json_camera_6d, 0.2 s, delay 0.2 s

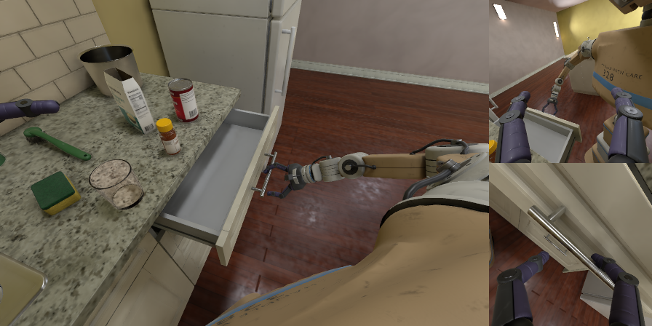R 92 72 762, -76 22 61, -15 -97 17, 67, tips 0 -43 146, 0 41 146. L -239 -10 207, 98 -1 21, 13 81 -57, 126, tips 0 75 146, 0 -74 147. Camera 1516, 0 -68 -74
{"right": {"position": [0.092, 0.072, 0.762], "rotation": [-0.634, -0.035, -0.772, -0.150, -0.974, 0.167], "gripper": 0.067, "thumb": [0.000, -0.043, 0.146], "index": [0.000, 0.041, 0.146]}, "left": {"position": [-0.239, -0.010, 0.207], "rotation": [0.166, -0.583, -0.795, 0.132, 0.812, -0.568], "gripper": 0.126, "thumb": [0.000, 0.075, 0.146], "index": [0.000, -0.074, 0.147]}}

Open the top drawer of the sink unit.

{"right": {"position": [0.116, 0.080, 0.757], "rotation": [-0.634, -0.038, -0.773, -0.148, -0.974, 0.170], "gripper": 0.065, "thumb": [0.000, -0.042, 0.146], "index": [0.000, 0.040, 0.146]}, "left": {"position": [-0.239, -0.010, 0.207], "rotation": [0.166, -0.582, -0.796, 0.132, 0.813, -0.567], "gripper": 0.126, "thumb": [0.000, 0.075, 0.146], "index": [0.000, -0.074, 0.147]}}
